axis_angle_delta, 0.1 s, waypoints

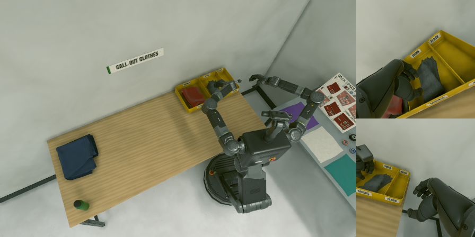R 590 -189 213, 13 32 -94, 98 9 17, 44, tips 15 17 124, 21 76 125, 4 76 126, -13 76 121, -27 78 109. L 645 62 133, 6 2 -100, -96 -26 -6, 30, tips 15 -24 125, 21 -70 126, 4 -69 125, -12 -70 122, -28 -71 110. Base. Camera -393 736 1736, 45 -13 -88, -22 -98 4

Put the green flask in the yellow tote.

right position: 0.0 0.1 0.0; rotation: -0.63 0.28 -0.72 0.6; thumb: 0.0 0.0 0.0; index: 0.0 -0.1 0.0; middle: 0.0 0.0 0.0; ring: 0.0 0.0 0.0; little: 0.0 0.0 0.0
left position: -0.4 0.1 1.6; rotation: -0.51 -0.86 -0.01 0.5; gripper: 3.0; thumb: 0.0 -0.1 0.0; index: 0.0 0.0 0.0; middle: 0.0 0.1 0.0; ring: 0.0 0.1 0.0; little: 0.0 0.0 0.0
base: 0.0 0.0 0.0
